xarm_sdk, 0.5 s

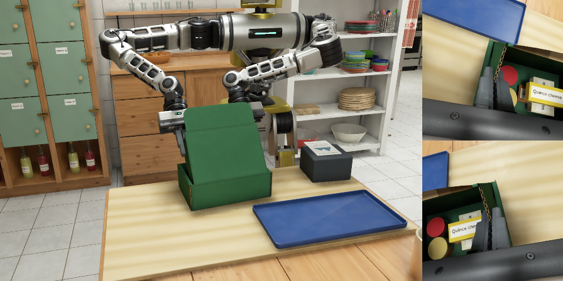R 463 -309 923, 72 12 -68, 14 -99 -3, 2. L 428 -112 922, 71 14 -69, 22 -98 3, 2. Base. Camera 1385 -342 1302, -93 11 -36, 12 99 -3
right.set_servo_cartesian([463.5, -309.0, 922.8, -177.6, -47.1, 6.4])
right.set_gripper_position(16)
left.set_servo_cartesian([428.0, -112.0, 921.6, 177.6, -46.5, 14.4])
left.set_gripper_position(16)
base.move(0.0, 0.0, 0.0)

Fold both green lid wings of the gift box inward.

right.set_servo_cartesian([463.5, -310.2, 922.8, -177.3, -46.8, 5.8])
right.set_gripper_position(2)
left.set_servo_cartesian([426.8, -111.4, 921.8, 177.6, -46.7, 14.7])
left.set_gripper_position(171)
base.move(0.1, -0.1, 0.0)
